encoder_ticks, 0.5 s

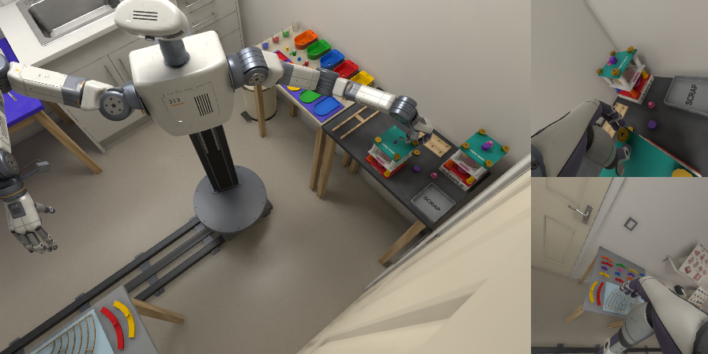R joints 41 123 -40 119 109 -46 8, 390 -487 405, 0 0 -100, 100 0 0, 96, tips 15 -12 123, 21 106 124, 4 106 125, -13 107 122, -28 104 102. L joints -9 54 37 78 23 -77 47, 355 783 166, 1 0 -100, -21 -98 0, 32, tips 15 -23 124, 24 -71 125, 6 -71 125, -10 -41 64, -21 -39 58. Torso joints 790. Base. Camera 891 60 1276, -46 9 -88, 30 95 -6
2516,3446,1588,3405,3286,1521,2141,96,15,-12,123,21,106,124,4,106,125,-13,107,122,-28,104,102,1943,2668,2464,2938,2311,1171,2581,32,15,-23,124,24,-71,125,6,-71,125,-10,-41,64,-21,-39,58,790,0,0,2048

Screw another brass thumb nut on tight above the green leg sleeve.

2518,3447,1586,3406,3288,1522,2140,96,15,-12,123,21,106,124,4,106,125,-13,107,122,-28,104,102,2276,2657,2248,2734,2061,885,3035,26,15,-26,124,24,-66,125,6,-67,125,-10,-40,66,-21,-39,60,790,0,0,2048
